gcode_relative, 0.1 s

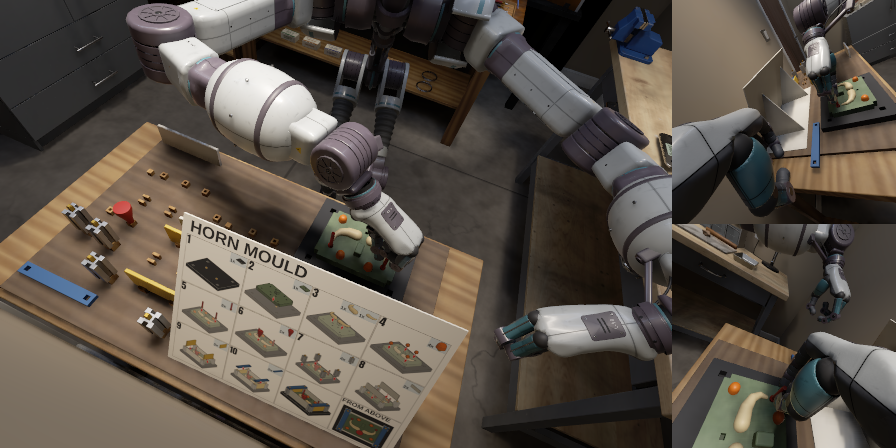R 786 83 903, 1 6 -100, 48 88 6, 2, tips 22 42 153, 24 75 155, 8 55 79. L 930 301 956, 3 -13 -99, -26 96 -13, 8, tips 24 -38 133, 26 -79 135, 9 -54 93. Base. Camera 1135 -41 1494, -57 1 -82, -16 98 13

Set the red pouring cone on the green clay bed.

T1 G91 G1 X0.0 Y0.0 Z0.0 A0.0 B0.0 C0.0 S6.4
T1 M100 (thumb) -0.1 1.2 0.2
T1 M100 (index) 0.4 -1.2 0.1
T1 M100 (middle) 0.0 -0.3 5.8
